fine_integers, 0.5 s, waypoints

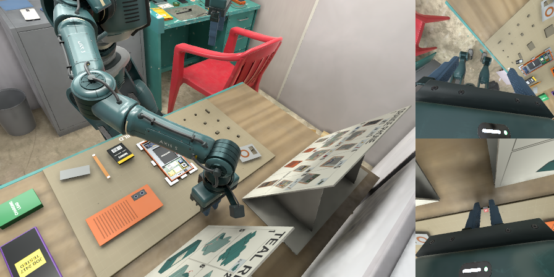R 541 -510 25, 0 1 -100, -57 -82 -1, 20. L 414 -48 273, 0 0 -100, 0 -100 0, 110. Base. Camera 543 -834 614, -9 69 -72, 96 25 12
54051,-50952,2482,-29870,9381,67,2000,41400,-4766,27322,31414,23,9,11000,0,0,0

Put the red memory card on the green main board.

54155,-50901,1868,-29874,9387,58,2000,41409,-4761,27314,31413,23,8,11000,3,-2,0
